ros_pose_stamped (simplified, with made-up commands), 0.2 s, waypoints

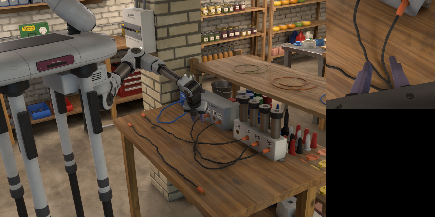R 706 -151 110, 37 21 -90, 46 -89 -2, 33. Base. Camera -484 -1316 858, 59 71 -38, 75 -66 -6
pose: {position: {x: 0.7060, y: -0.1515, z: 0.1102}, orientation: {x: -0.948, y: -0.229, z: -0.211, w: 0.062}}
gripper: {position: 0.0332}
base: {forward: 0.0000, left: 0.0000, turn_left: 0.000}

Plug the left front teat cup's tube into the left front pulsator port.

pose: {position: {x: 0.7021, y: -0.0879, z: 0.1072}, orientation: {x: -0.932, y: -0.290, z: -0.203, w: 0.078}}
base: {forward: 0.0001, left: -0.0001, turn_left: 0.000}
